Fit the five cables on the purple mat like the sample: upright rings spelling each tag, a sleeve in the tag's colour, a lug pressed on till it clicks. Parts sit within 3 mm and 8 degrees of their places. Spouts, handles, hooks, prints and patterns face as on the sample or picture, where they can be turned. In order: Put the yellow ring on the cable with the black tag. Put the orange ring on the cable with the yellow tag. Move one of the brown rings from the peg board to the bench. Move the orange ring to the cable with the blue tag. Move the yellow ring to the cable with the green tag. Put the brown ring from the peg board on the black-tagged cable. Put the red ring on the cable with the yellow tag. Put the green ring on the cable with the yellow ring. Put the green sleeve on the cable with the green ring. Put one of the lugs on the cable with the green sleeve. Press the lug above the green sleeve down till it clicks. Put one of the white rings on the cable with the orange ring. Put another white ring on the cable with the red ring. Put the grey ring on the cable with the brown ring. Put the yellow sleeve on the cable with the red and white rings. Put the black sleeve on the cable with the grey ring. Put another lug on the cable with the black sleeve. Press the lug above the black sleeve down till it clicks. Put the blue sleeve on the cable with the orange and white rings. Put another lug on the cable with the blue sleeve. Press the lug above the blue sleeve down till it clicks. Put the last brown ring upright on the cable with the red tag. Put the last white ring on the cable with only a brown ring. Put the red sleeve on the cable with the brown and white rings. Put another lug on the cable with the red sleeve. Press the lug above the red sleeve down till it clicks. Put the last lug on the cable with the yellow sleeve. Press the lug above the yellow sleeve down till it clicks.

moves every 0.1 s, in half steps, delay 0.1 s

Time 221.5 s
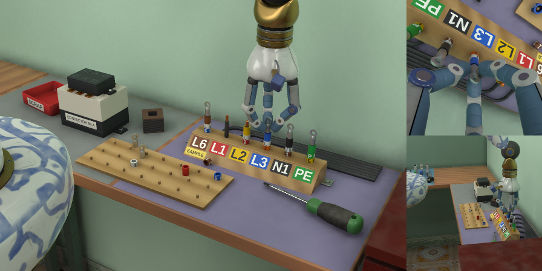C529 R533607461500600500415500553010t500487647i511507647m488506647e485493419

Rt500499500i496498500m505497500
Rt500502499i498499499m502499499
hold
Rm501500498
R500498500t500502499
R500496500m501499499
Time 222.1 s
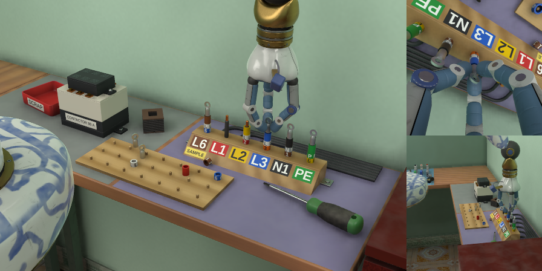C529 R533607461500600500415500553007t500488647i510506647m490506647e485493419

R500494500
hold
hold
hold
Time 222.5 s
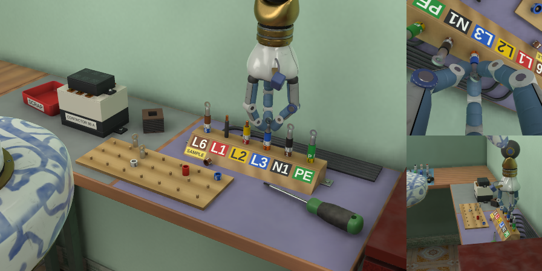C529 R533606461500600500415500553007t500488647i510506647m490506647e485493419

R500496500i499499499
Rt500501500m501500500
R500494500t500499500i501500500m499500500
R500492500t500498500i502501500m498501500
R500484500t500498500m497501500
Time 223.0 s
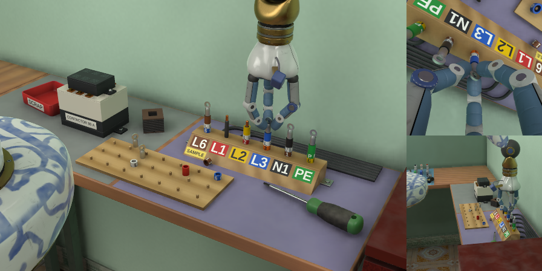C529 R533605461500600500415500553008t500487647i510506647m490506647e485493418

R500476500t500498499i503502500m497502500
R500470500t500496499i504503500m496502500
R499470498
R499480498t500498500
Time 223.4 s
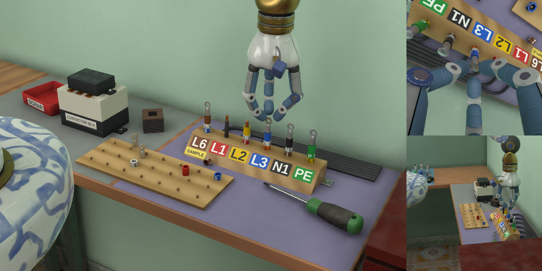C529 R533600461500600500415500553016t500484647i514508647m486507646e484490417

R500492500i501500500m499501500
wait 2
Rt500499500i501501500
hold
Rt500498501
Rt500498501
Ri501500500
Rt500498501
